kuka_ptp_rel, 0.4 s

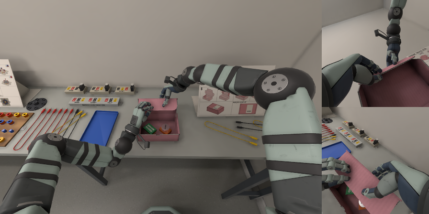R joints 120 9 36 71 9 -35 0, 594 -9 986, -39 43 -81, 92 25 -30, 48, tips 14 6 104, 17 64 105, 4 69 105, -11 65 102. L joints 75 32 48 102 -85 23 -116, 550 47 986, 79 -56 -25, -31 -2 -95, 7, tips 9 -29 104, 19 -43 105, 3 -53 106, -10 -57 103. Torso joints 714. Base. Head 0 47. Camera 131 -1 1447, 68 0 -73, 0 -100 0

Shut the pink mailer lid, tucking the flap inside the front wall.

R: PTP_REL {A1 1.20, A2 0.83, A3 -0.03, A4 2.97, A5 -0.03, A6 2.75, A7 -0.11}
R: GRIP(30.3)
L: PTP_REL {A1 -3.68, A2 9.15, A3 5.18, A4 10.23, A5 2.97, A6 -6.00, A7 -6.46}
L: GRIP(8.9)
L: SET_thumb({thumb_x 0.4, thumb_y 3.1, thumb_z -0.2})
L: SET_index({index_x 0.7, index_y -4.2, index_z 0.1})
L: SET_middle({middle_x 0.5, middle_y -3.9, middle_z -0.3})
L: SET_ring({ring_x 0.0, ring_y -3.6, ring_z -0.4})
